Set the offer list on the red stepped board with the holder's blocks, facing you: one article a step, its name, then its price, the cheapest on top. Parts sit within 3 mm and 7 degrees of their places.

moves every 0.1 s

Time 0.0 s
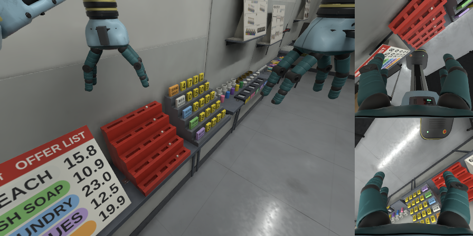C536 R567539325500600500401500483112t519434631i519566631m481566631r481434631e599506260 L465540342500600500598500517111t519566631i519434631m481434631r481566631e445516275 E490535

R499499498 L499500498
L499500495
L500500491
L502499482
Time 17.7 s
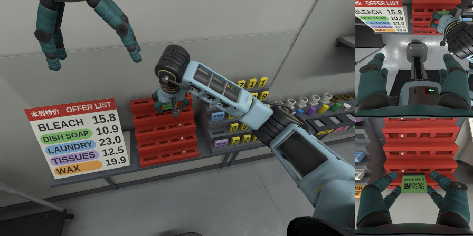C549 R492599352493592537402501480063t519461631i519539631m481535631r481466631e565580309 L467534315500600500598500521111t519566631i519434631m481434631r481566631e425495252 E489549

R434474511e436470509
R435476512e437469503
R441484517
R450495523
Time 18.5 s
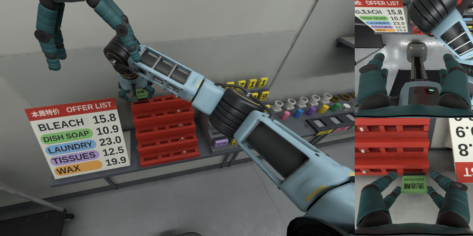C549 R465598363493592538402501480063t519461631i519539631m481535631r481466631e535566308 L467535315500600500598500521111t519566631i519434631m481434631r481566631e426495252 E489549

hold
hold
R501502500
hold
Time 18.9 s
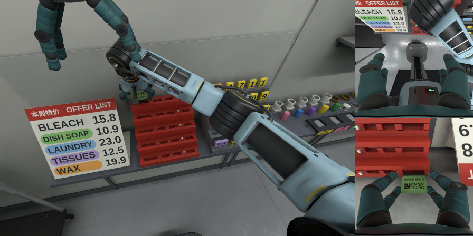C549 R465600364492592538402500479063t519461631i519539631m481535631r481466631e535567308 L467535315500600500598500521111t519566631i519434631m481434631r481566631e426495252 E489549

hold
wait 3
R502499499
R503499499
hold
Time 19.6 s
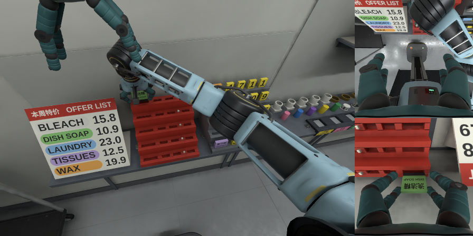C549 R465600364492592538402500479063t519461631i519539631m481535631r481466631e535568308 L467535315500600500598500521111t519566631i519434631m481434631r481566631e426495252 E489549

hold
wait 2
R501500498
R501501498
R501503498
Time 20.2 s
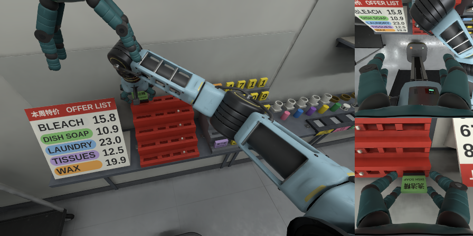C549 R465600364492592538402500479063t519461631i519539631m481535631r481466631e536568308 L467535315500600500598500521111t519566631i519434631m481434631r481566631e426495252 E489549

R501505498
R500506498
R500507499
R501507499
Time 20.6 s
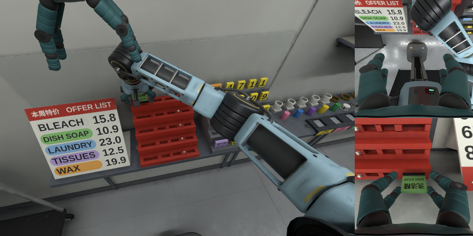C549 R465603364492592538402500479063t519461631i519539631m481535631r481466631e536569308 L467535315500600500598500521111t519566631i519434631m481434631r481566631e426495252 E489549

R501507499
R501507499
R501506499
R501504499
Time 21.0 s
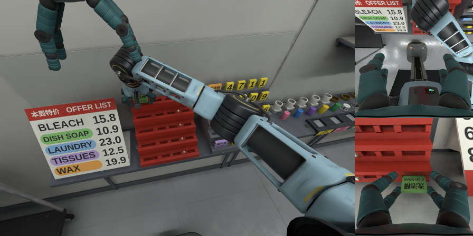C549 R465605364492592538402500479063t519461631i519539631m481535631r481466631e536570308 L467535315500600500598500521111t519566631i519434631m481434631r481566631e426495252 E489549

hold
hold
Rm500503500r500497500
Rm500514500r500486500
Rm500515499r500485499
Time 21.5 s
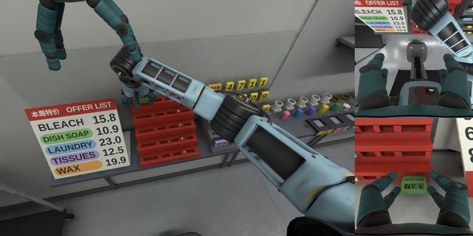C549 R465605364492592538402500479063t519461631i519539631m481541632r481459632e536570308 L467535315500600500598500521111t519566631i519434631m481434631r481566631e426495252 E489549

Rm500516499r500484499
Rm500504499r500496499
Rm500497500r500502500
Rr500505500
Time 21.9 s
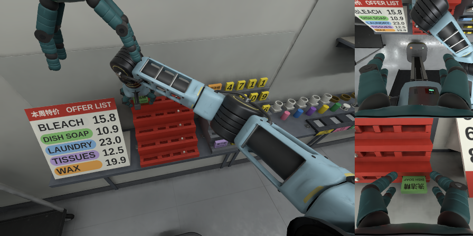C549 R465605364492592538402500479063t519461631i519539631m481548631r481452631e536570308 L467535315500600500598500521111t519566631i519434631m481434631r481566631e426495252 E489549

Rr500504500
Rm500497500
hold
Rm500499500
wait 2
R501492498t500512500i500488500m500488500r500513500
R503484496
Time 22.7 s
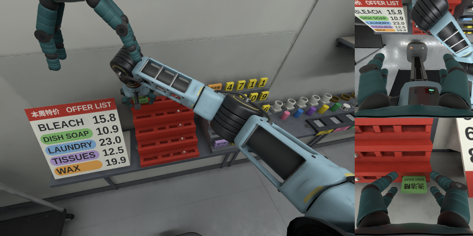C549 R465605364492592538402500479059t519462631i519538631m481543631r481457631e536570308 L467535315500600500598500521111t519566631i519434631m481434631r481566631e426495252 E489549

R510475493t500512500i500488500m500488500r500513500
R520471491t500505500i500494500m500488500r500512500
R538476496t500504500i500494499m500495500r500505500
R554484502t500512497i500482495m500483496r500517496
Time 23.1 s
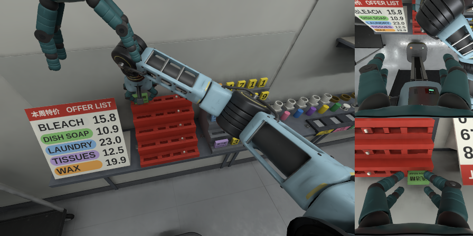C549 R470597362492592538402500479036t519474631i519526631m481529631r481471631e542569310 L467535315500600500598500521111t519566631i519434631m481434631r481566631e426495252 E489549

R567492509t500502499i500496499m500496499r500503499
R573497513t500498501i500503501m500499501r500501501
R575499514m500504502r500496502
R575500514t500496501
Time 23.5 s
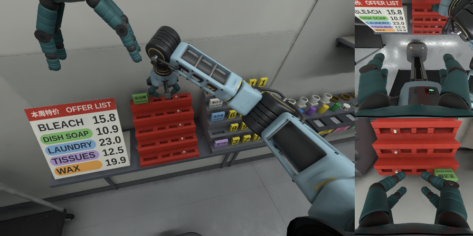C549 R492595366491592539402499479031t519476631i519523631m481525631r481475631e559572312 L467535315500600500598500521111t519566631i519434631m481434631r481566631e425495252 E489549

R574499514
R574499514i500501500
R574499514
R574499514
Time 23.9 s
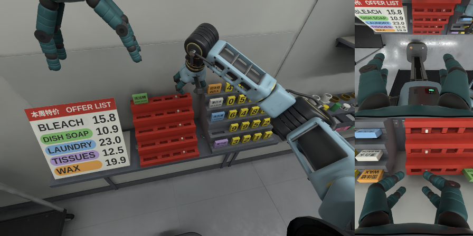C549 R515595371491592538402499479035t519474631i519525631m481526631r481474631e577574309 L467535315500600500598500521111t519566631i519434631m481434631r481566631e425495252 E489549

R574498514
R574498514
R574498514
R573499514
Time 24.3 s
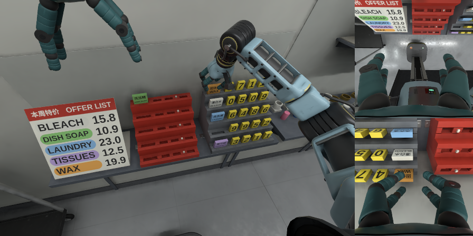C549 R539595376491592538402499479036t519474631i519525631m481526631r481474631e592573303 L467535315500600500598500521111t519566631i519434631m481434631r481566631e425495252 E489549

R573499514
R573499514
R572498514
R570498514
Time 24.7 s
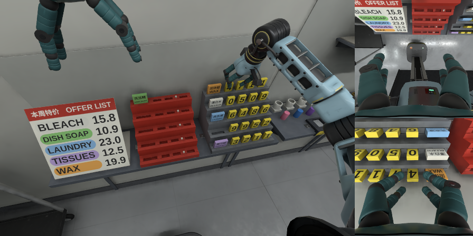C549 R562595381491592538402499479036t519474631i519525631m481526631r481474631e601570297 L467535315500600500598500521111t519566631i519434631m481434631r481566631e425495252 E489549

R566499513
R559502513
R545509513
R531517513
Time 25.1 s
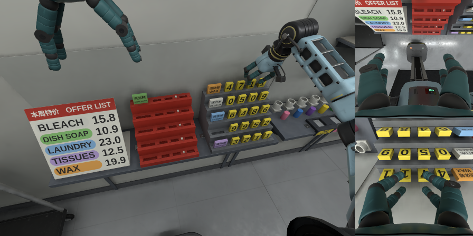C549 R582596386491592538402499479036t519474631i519525631m481526631r481474631e605568294 L467534315500600500598500521111t519566631i519434631m481434631r481566631e425495252 E489549

R516522510
R506523507
R501519503
R499514500
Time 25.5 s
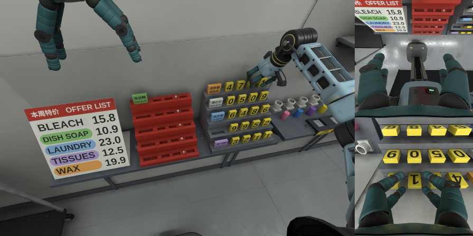C549 R586603389492592538402500479036t519474631i519525631m481526631r481474631e604570295 L467535315500600500598500521111t519566631i519434631m481434631r481566631e425495252 E489549

R499507499
hold
hold
hold
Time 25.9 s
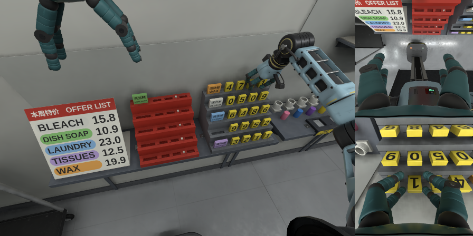C549 R586605389492592538402500479036t519474631i519525631m481526631r481475631e604571294 L467534315500600500598500521111t519566631i519434631m481434631r481566631e425495252 E489549

hold
hold
R498499498
R497499498
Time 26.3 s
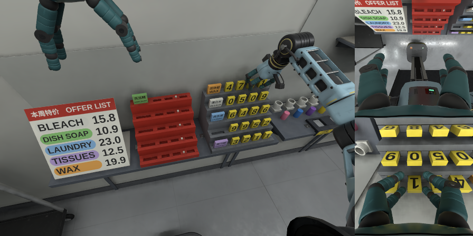C549 R586605389492592538402500479036t519474631i519525631m481526631r481474631e604571294 L467535315500600500598500521111t519566631i519434631m481434631r481566631e425495252 E489549

hold
hold
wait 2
Rm500494500r500506500
hold
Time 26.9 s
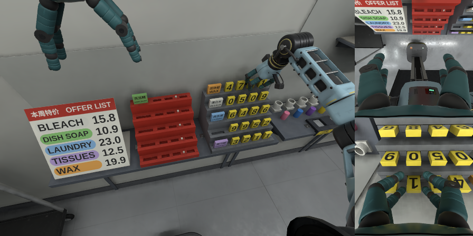C549 R586605389492592538402500479036t519474631i519525631m481526631r481475631e604571294 L467535315500600500598500521111t519566631i519434631m481434631r481566631e425495252 E489549

hold
Rm500495500r500505500
Rm500492499r500507499
Rm500489498r500510498
Rm500487496r500512497
Rr500514496
Rr500515496
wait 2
R499494499
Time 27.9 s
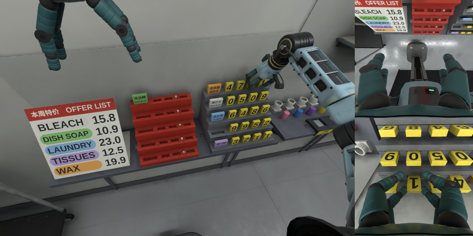C549 R586605389492592538402500479036t519474631i519525631m481522632r481479632e604571294 L467535315500600500598500521111t519566631i519434631m481434631r481566631e425495252 E489549

R499487498
R500473495
R499462490
R494459481
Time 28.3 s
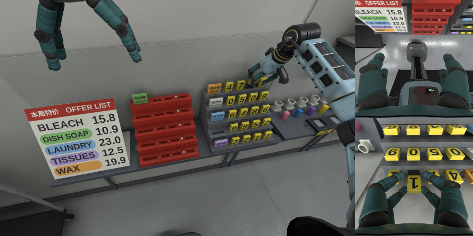C549 R586597388492592538402500479036t519474631i519525631m481522632r481479632e604569294 L467535315500600500598500521111t519566631i519434631m481434631r481566631e425495252 E489549

R484462473
R466474471
R449485475
R436494479
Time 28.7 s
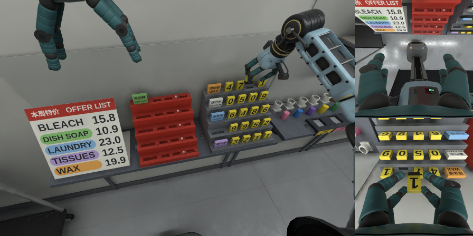C549 R575589380492592539402500480036t519474631i519525631m481522632r481479632e607567293 L467534315500600500598500521111t519566631i519434631m481434631r481566631e425495253 E489549

R429498482
R426499483
R426500483
R427500483
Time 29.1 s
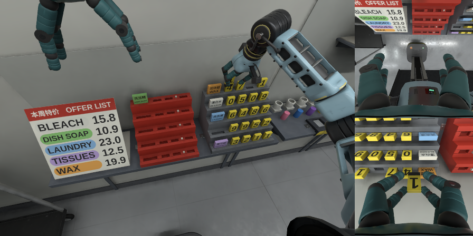C549 R555589375493592538402500480036t519474631i519525631m481522632r481479632e600569298 L467535315500600500598500521111t519566631i519434631m481434631r481566631e425495252 E489549

R427500483
R427500483
R426500483
R426500483
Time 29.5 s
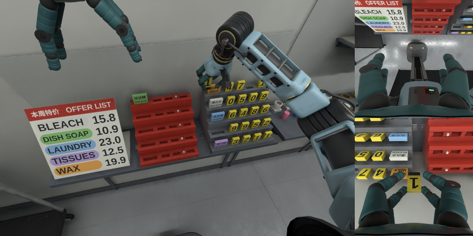C549 R529589370492592538402500480036t519474631i519525631m481522632r481479632e589571305 L467535315500600500598500521111t519566631i519434631m481434631r481566631e425495252 E489549

R427500483500500500500
R427499483
R427499483
R427500484
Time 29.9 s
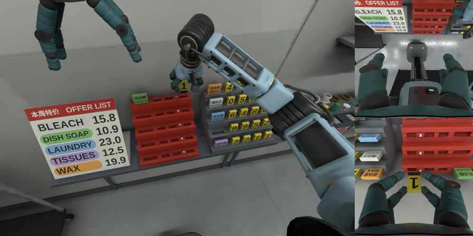C549 R506589365493592538402501480036t519474631i519525631m481522632r481479632e573571311 L467535315500600500598500521111t519566631i519434631m481434631r481566631e425495252 E489549

R429502486
R435507493
R445513502
R461520510
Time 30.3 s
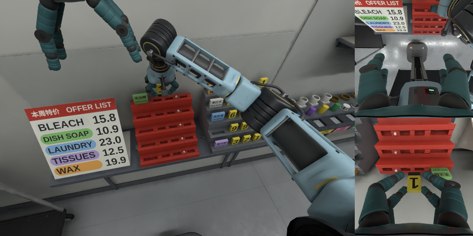C549 R486592364493592538402501480036t519474631i519526631m481522632r481479632e556569312 L467535315500600500598500521111t519566631i519434631m481434631r481566631e426495252 E489549

R477526513
R490524511
R497519507
R500512503
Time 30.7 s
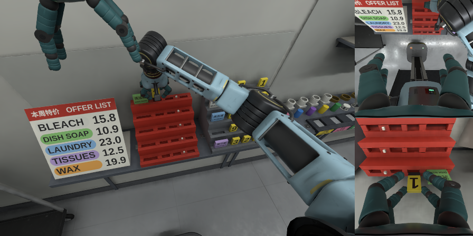C549 R481599367493592538402501480036t519474631i519526631m481522632r481479632e550570311 L467535315500600500598500521111t519566631i519434631m481434631r481566631e426495252 E489549

hold
hold
hold
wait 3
R501499499
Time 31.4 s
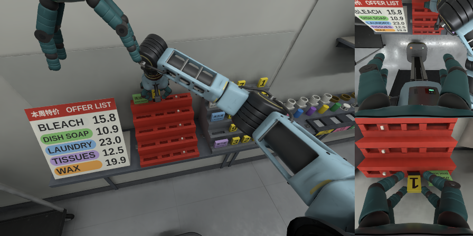C549 R481600367492592538402500480036t519474631i519526631m481522632r481479632e550571311 L467535315500600500598500521111t519566631i519434631m481434631r481566631e425495252 E489549

R502499499
hold
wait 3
R501500499
R501501499
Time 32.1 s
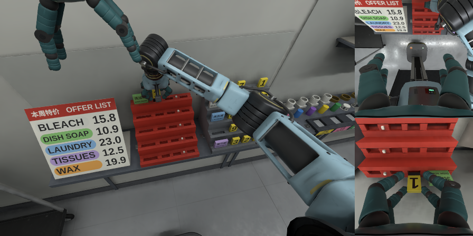C549 R481600367492592538402500480036t519474631i519526631m481522632r481479632e550571311 L467535315500600500598500521111t519566631i519434631m481434631r481566631e425495252 E489549

R501502499
R501504498
R501505498
R500506499
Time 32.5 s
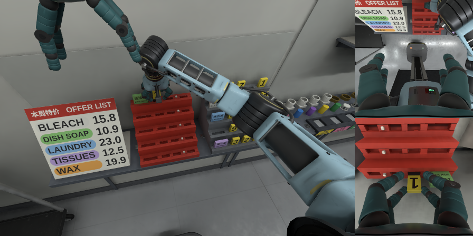C549 R482602367492592538402500480036t519474631i519526631m481522632r481479632e551571311 L467535315500600500598500521111t519566631i519434631m481434631r481566631e425495252 E489549

R500507499
R500507499
R501507499
R501506499
